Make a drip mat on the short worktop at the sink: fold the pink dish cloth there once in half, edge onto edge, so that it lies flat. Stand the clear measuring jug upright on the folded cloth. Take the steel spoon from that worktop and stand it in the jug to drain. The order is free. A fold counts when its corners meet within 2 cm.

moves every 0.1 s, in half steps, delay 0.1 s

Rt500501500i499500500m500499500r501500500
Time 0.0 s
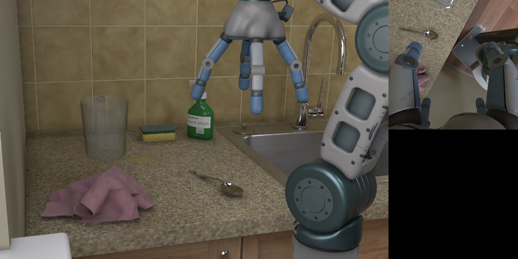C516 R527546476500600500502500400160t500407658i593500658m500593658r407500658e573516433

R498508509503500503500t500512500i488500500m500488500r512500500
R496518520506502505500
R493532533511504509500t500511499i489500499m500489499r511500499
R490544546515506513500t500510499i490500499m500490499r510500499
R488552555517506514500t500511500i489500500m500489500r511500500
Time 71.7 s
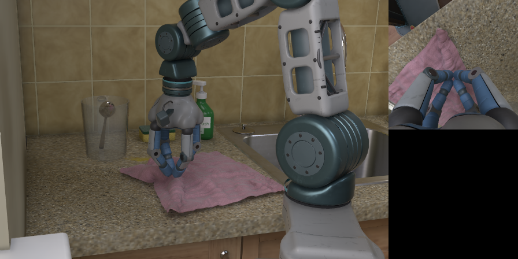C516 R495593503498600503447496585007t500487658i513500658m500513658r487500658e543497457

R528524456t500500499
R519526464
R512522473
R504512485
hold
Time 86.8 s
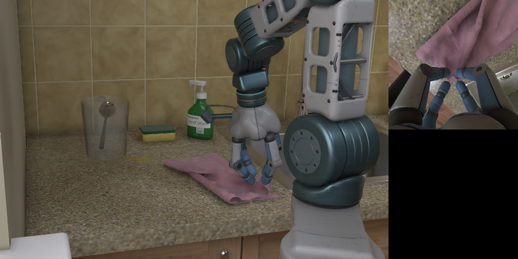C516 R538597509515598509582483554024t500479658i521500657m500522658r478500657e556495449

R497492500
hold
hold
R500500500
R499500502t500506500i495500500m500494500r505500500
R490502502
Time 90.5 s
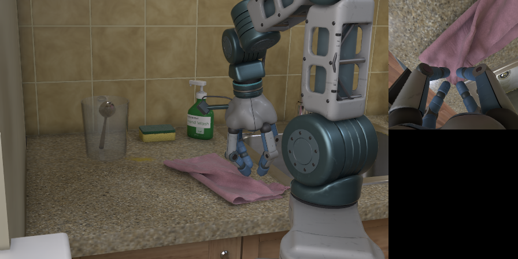C516 R536593510514599508583484554024t500479657i521500658m500522657r479500657e555495449

R477526484489500520500t500504501i497500501m500497501r502500501
R480526486490500518500i498500501r501500501
R488522490493500512500t500504501i497500501m500496501r503500501
R492522494t500504500i497500500r504500500
R495524496m500496500r504500500
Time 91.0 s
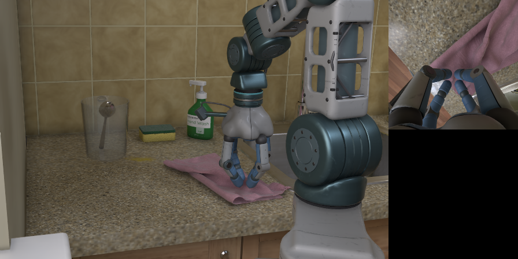C516 R531599507502600500584499555015t500484658i516500658m500517658r482500657e556495451

R498524499t500504498i495500498m500496498r503500498
R498520499t500500499i499500500m500499500r502500501
R494512495t500499500r501500501
R488504493r500500501
R485500490
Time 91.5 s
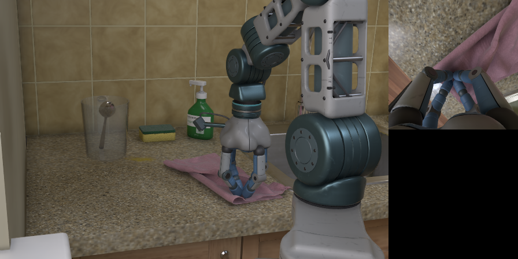C516 R530605506501600500584499555008t500487657i513500657m500513657r486500657e554495454

R485500487
R485500487
R483500489
R483500489
R485500487
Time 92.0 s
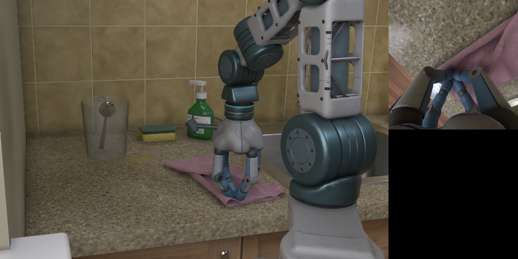C516 R526605503501600500584499555008t500486657i513500658m500514658r486500658e552495453

R486500489
R488498490
R491486495
R493476502t500494500i506500500m500506500r494500500
R486472517
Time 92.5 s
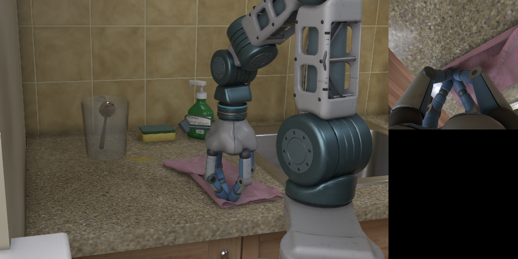C516 R522604500501600500584499555008t500486657i513500658m500514658r486500657e552495451

R475472531499500502500
R462470546
R457468555e474506538
R455468558
R457472555
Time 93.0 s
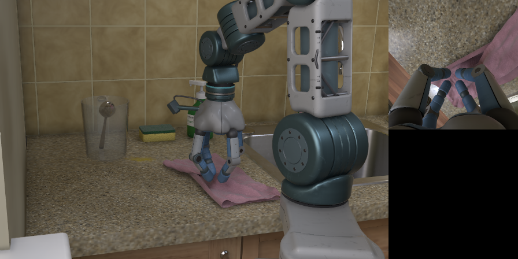C516 R515595509500600499584500555020t500480657i519500658m500519658r481500658e548496456

R466478545
R477484531
R489490514
R496498505
hold
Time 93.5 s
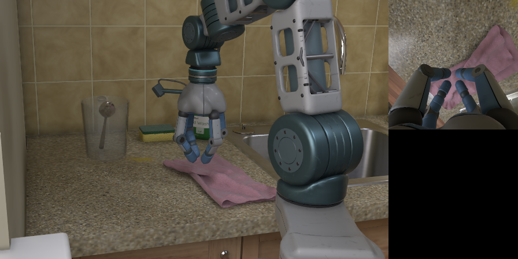C516 R507590520500600499584500555020t500480657i519500658m500519658r481500658e541497463

hold
R501502514t500505500i495500500m500494500r505500500
R501506534
R501512558t500505500i495500500r505500500
R503516578t500503499i495500498m500495498r504500498
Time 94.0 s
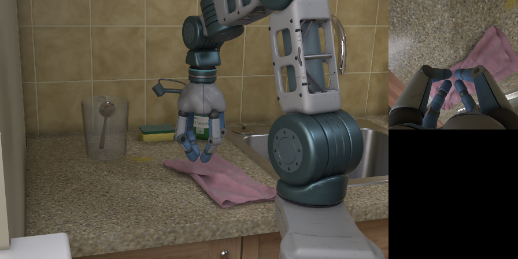C516 R507591523500600499584500555013t500484658i516500658m500516658r484500658e540498466

R504518593t500506498i491500496m500491496r509500496
R503518598t500501500i499500500m500500499r501500500
R502518592i501500501m500502501
R502518579i502500501m500502501
R501520555
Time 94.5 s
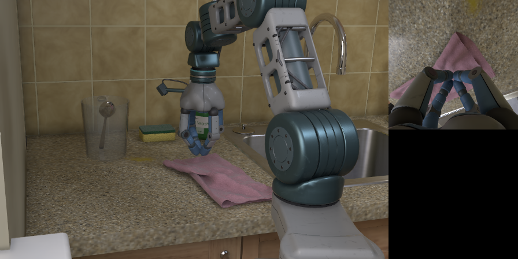C516 R508595546500600498584501555007t500487657i513500657m500513657r487500657e534508484

R501522534
R499522517e503516515
R501524508
R502524501
R500522500
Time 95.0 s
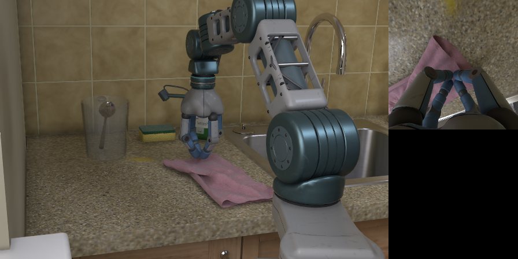C516 R509601555500600499584500555008t500487657i514500657m500514658r487500657e533515491

R503514505
R511506512
R513500516
R513498516
R514498514
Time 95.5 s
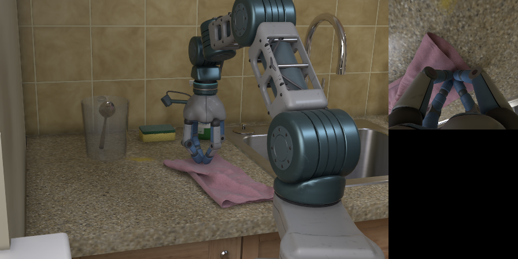C516 R510604557500600499584500555008t500487657i514500657m500514658r487500657e533516493

R514500514
R513500516
R513500516
R511500515
R511500515
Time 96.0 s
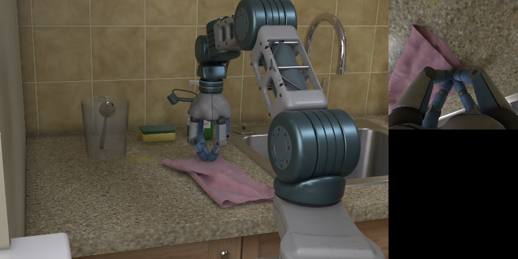C516 R514604561500600499584500555008t500487657i514500657m500514658r487500657e535519496

R511500515
R511498515
R508488509
R500478503t500494500i506500500m500506500r494500500
R488472495t500489500i511500500m500511500r489500500
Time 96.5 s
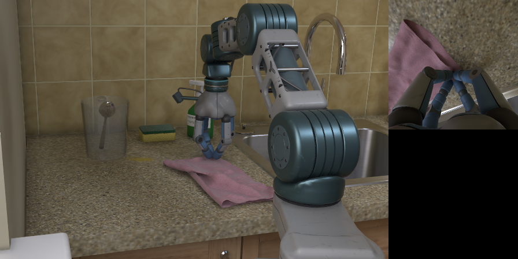C516 R517603565500600499584500555008t500487657i514500657m500514658r487500657e536521498

R475472493
R458472489
R443470484
R433468481t500499500
R433468481
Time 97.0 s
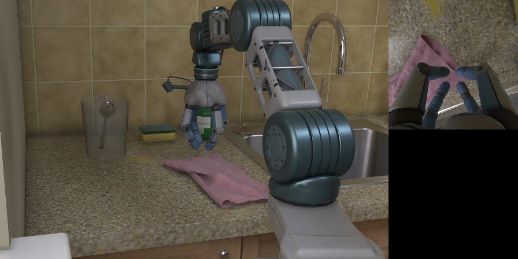C516 R509596563500600500584500555029t500476657i524500657m500524658r476500657e531519495

R436470481
R441472483
R453478488e478506495
R469486493e488506498
R488492495e496504499
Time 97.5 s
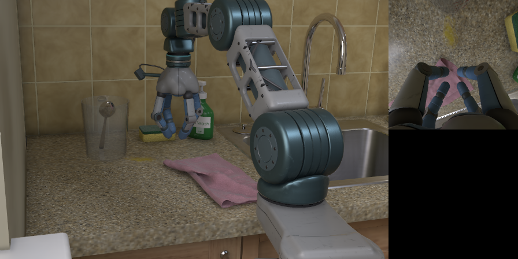C516 R492588558500600500584500555030t500475657i524500658m500525658r476500657e522518493

hold
R498500499
hold
R502502501t500506500i494500500m500494500r505500500
R513506500t500503499i498500499m500498499r502500499
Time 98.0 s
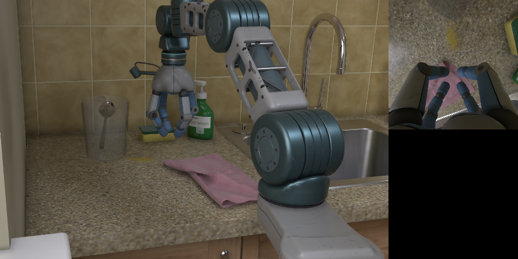C516 R491588558500600499584500555030t500476657i524500658m500524658r476500657e522519493

R526514500t500504498i493500497m500493497r507500497
R547524500t500504500i495500500m500495500r504500500
R560534500t500503501i497500501m500497501r502500501
R567536500i498500502m500498502r501500502
R562536499t500504501i496500501m500496501r503500501
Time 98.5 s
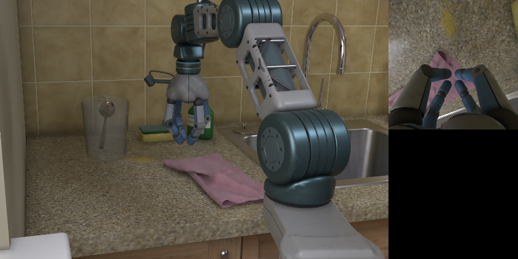C516 R501594558500600499584500555017t500482657i518500657m500518657r482500657e527517492

R547530500t500504500i496500500m500496500r504500500
R528528500t500502499i497500499m500497499r503500499
R514526499t500505497i492500496m500492496r508500496
R506524499t500501500i499500500m500499500r502500500
R503522500
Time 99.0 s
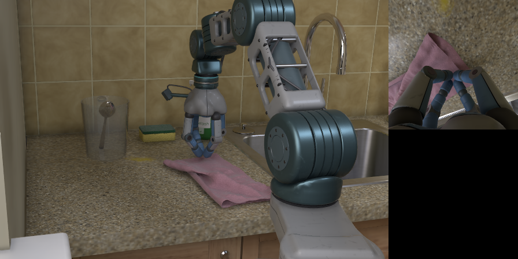C516 R510601558500600499584500555006t500487656i512500656m500512656r487500656e533516493

R502520501
R505512507
R510504513
R513500516
R514500517m500501500
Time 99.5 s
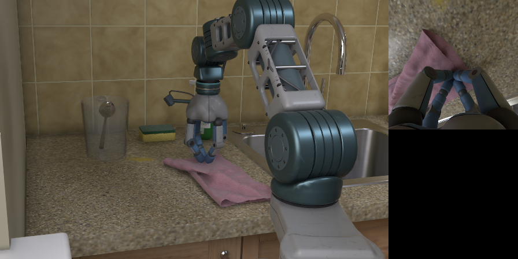C516 R512605559500600499584500555007t500486657i513500657m500513657r487500657e533517494

R516500518
R514502517
R513502516
R511498515
R508488509i501500500
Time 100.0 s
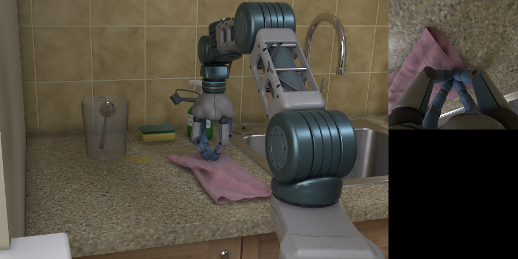C516 R516605564500600499584500555008t500487657i513500657m500513657r487500657e535520497

R497474503t500494500i507500500m500507500r494500500
R478466495t500489500i511500500m500511500r489500500
R460464488i510500500e485494490
R445462486e478494489
R437462485e468496489
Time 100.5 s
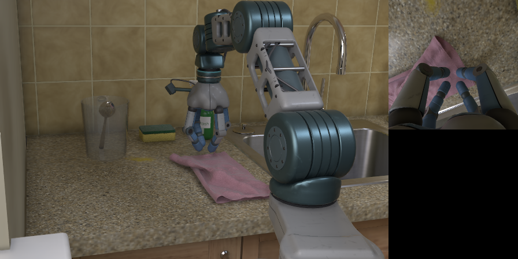C516 R511597563500600500584500555027t500477657i523500657m500523657r477500657e533520496

R442468486e469498490
R459478490
R483488496
hold
R498500499
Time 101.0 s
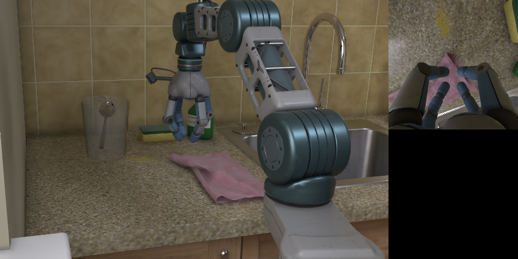C516 R500591561500600500584500555030t500476657i524500657m500524657r476500657e527519494

hold
R503500500t500496500i504500500m500504500r496500500
R515504507504504498500
R530508517507508498500
R548512527510510498500
R559518533513514497500
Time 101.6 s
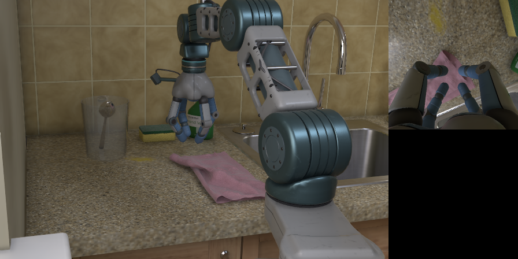C516 R504592563501600503586498552037t500472657i528500657m500528657r472500657e528518494

R559522533513514497500
R550526528510510498500
R538528520
R527526514
R512516507
